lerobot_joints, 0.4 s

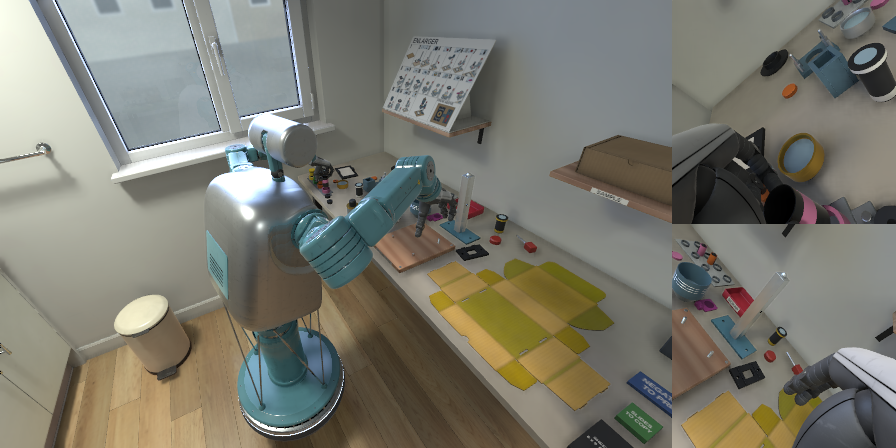R joints 59 132 -19 131 119 -56 23, 382 -385 1042, 0 0 -100, 100 0 0, 96, tips 15 -12 123, 21 106 124, 4 106 125. L joints 93 80 -81 109 66 -57 37, 561 406 830, 0 0 -100, -100 -1 0, 15, tips 18 -26 106, 17 -67 108, 7 -44 63. Torso joints 155. Base. Camera -210 -804 1541, 46 69 -57, 79 -60 -9
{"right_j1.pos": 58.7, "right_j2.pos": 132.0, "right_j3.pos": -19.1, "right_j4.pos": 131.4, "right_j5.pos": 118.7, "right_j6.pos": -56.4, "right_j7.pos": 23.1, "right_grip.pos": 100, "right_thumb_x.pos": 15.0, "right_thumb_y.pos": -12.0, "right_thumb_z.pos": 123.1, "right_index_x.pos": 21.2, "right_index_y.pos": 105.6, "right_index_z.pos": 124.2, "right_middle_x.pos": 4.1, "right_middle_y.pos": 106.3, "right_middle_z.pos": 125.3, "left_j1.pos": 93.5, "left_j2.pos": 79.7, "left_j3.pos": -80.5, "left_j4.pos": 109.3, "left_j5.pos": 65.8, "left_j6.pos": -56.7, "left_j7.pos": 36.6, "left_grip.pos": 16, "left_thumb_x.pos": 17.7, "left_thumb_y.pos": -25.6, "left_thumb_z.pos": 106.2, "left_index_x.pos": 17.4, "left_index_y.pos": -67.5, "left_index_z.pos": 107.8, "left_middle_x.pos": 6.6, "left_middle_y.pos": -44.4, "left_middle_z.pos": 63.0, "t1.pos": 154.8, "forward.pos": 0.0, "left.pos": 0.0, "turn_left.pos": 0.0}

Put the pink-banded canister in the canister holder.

{"right_j1.pos": 58.7, "right_j2.pos": 132.0, "right_j3.pos": -19.1, "right_j4.pos": 131.4, "right_j5.pos": 118.7, "right_j6.pos": -56.4, "right_j7.pos": 23.1, "right_grip.pos": 100, "right_thumb_x.pos": 15.0, "right_thumb_y.pos": -12.0, "right_thumb_z.pos": 123.1, "right_index_x.pos": 21.2, "right_index_y.pos": 105.6, "right_index_z.pos": 124.3, "right_middle_x.pos": 4.0, "right_middle_y.pos": 106.3, "right_middle_z.pos": 125.3, "left_j1.pos": 90.9, "left_j2.pos": 79.4, "left_j3.pos": -81.6, "left_j4.pos": 108.6, "left_j5.pos": 63.5, "left_j6.pos": -53.6, "left_j7.pos": 37.7, "left_grip.pos": 0, "left_thumb_x.pos": 17.8, "left_thumb_y.pos": -29.7, "left_thumb_z.pos": 104.5, "left_index_x.pos": 18.3, "left_index_y.pos": -61.6, "left_index_z.pos": 105.8, "left_middle_x.pos": 6.7, "left_middle_y.pos": -44.5, "left_middle_z.pos": 63.0, "t1.pos": 154.8, "forward.pos": 0.3, "left.pos": 0.1, "turn_left.pos": 0.0}
